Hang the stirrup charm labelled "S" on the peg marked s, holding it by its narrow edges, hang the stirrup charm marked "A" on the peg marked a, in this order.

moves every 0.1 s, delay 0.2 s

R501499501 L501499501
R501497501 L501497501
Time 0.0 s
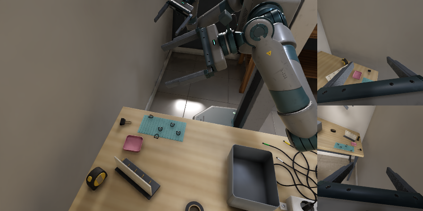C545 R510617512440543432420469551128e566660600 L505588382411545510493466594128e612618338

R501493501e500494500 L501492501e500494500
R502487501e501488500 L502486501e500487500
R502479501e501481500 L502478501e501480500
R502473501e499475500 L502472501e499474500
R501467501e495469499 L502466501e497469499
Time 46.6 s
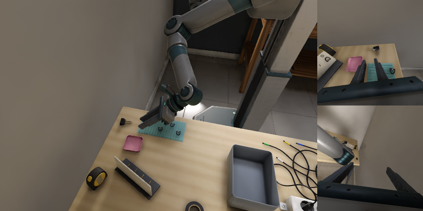C545 R510572512440543432420469551128e566615600 L482669391427568507513504599032e524599467

L516507537501519495500
L511508525501513497500
L506507516500509498500
L503505508
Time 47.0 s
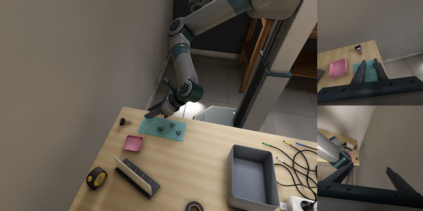C545 R510572512440543432420470551128e566615600 L488671406437573525538501593032e528604471

hold
hold
hold
hold
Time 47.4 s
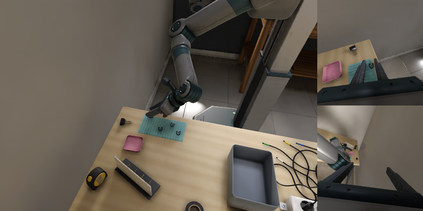C545 R510572512440543432420470551128e566615600 L489673409439574529543500590032e530605472

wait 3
L500501501500500500497
L498504502500500500493
L497508503
L497510502
L499510501
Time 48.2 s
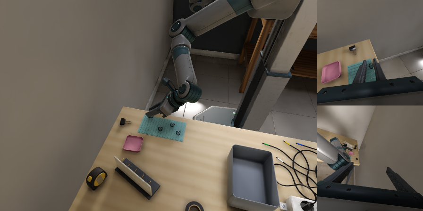C545 R510572512440543432420470551128e566615600 L489674409439574529543500590025e530605472

L500508501
L500507500
L501506500
L501504500
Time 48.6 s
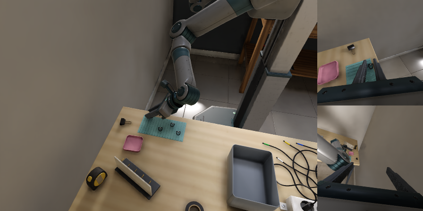C545 R510572512440543432420470551128e566615600 L488677410439574529543500590025e531606472

hold
hold
L501500500
hold
hold
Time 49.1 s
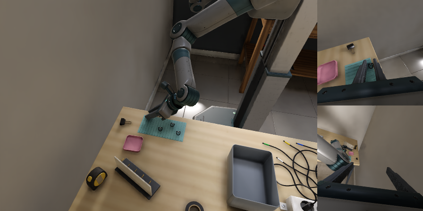C545 R510572512440543432420470551128e566615600 L488679410439574529543500590025e531607472

L501499500
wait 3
L501499500500500500497
hold
L501499500500500500496
hold
L501499500500500500497
hold
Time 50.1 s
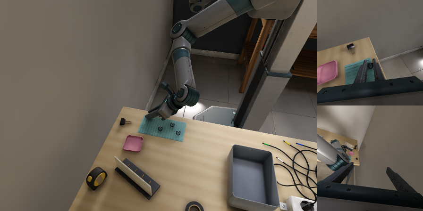C545 R510572512440543432420470551128e566615600 L488679410439574529543500590020e531607472

hold
L501499500500500500496
L501499500500500500509
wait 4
L502497500
L503493500
L504488499
L504484498
L504484498
L503487499
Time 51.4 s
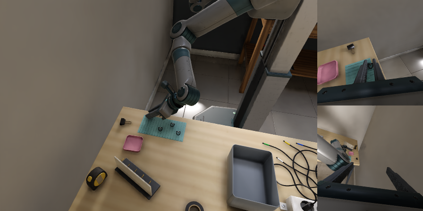C545 R510572512440543432420470551128e566615600 L488677410439574529543500590020e531607472

hold
hold
hold
hold
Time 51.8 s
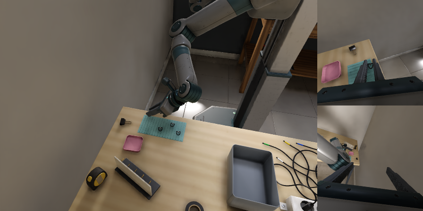C545 R510572512440543432420470551128e566615600 L489673409439574528543500590020e530605473

L502496496499501501500
L502492492497502501500e497498496
L503489486492504504500
L503486481486507506500
L505487475479511508500
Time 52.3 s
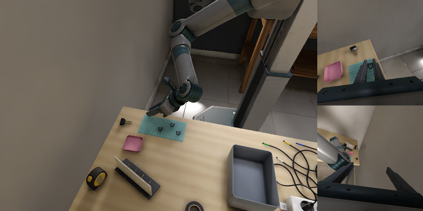C545 R510572512440543432420470551128e566615600 L489672408439574528544502590020e530605472

L505487470474514509500
L507489467471515509500
L506491466470515509500
L507493465469515507500
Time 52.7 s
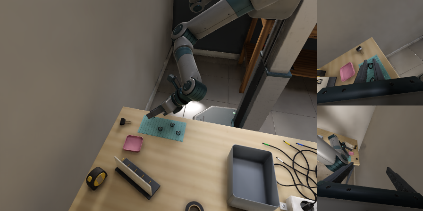C545 R510572512440543432420470551128e566615600 L490668399436574518554527580020e533609471

L506495465468515505500
L506496465468515503500
L506497465468515501500
L506498464468515500500e525522494
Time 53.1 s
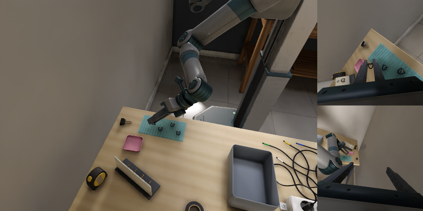C545 R510572512440543432420470551128e566615600 L492666388432573504563555554020e540617470

L506499463467515498500
L506500462467514496500
L507500462468514494500
L506500461469514492500
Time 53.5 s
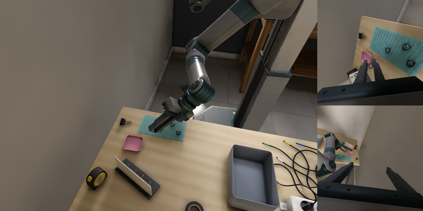C545 R510572512440543432420469551128e566615600 L494666376432572489570569519020e549625467

L506500460469514491500
L506501460469514489500
L506502460470514487500
L506502459471514485500e521515476
